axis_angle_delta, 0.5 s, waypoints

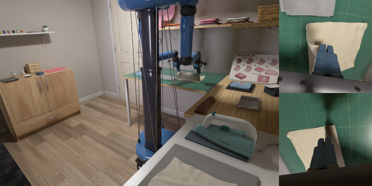R 494 -175 920, 45 0 -90, -90 0 -45, 2. L 494 64 920, 44 0 -90, 90 -1 44, 2. Base. Camera -1204 -821 1380, 70 62 -36, 65 -76 -6

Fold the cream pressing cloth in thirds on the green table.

right position: -5.6 0.5 -4.0; rotation: 0.00 1.00 0.00 11.2; gripper: 0.0
left position: -5.6 0.5 -4.0; rotation: 0.01 1.00 0.01 11.4; gripper: 0.0
base: 0.0 0.0 0.0
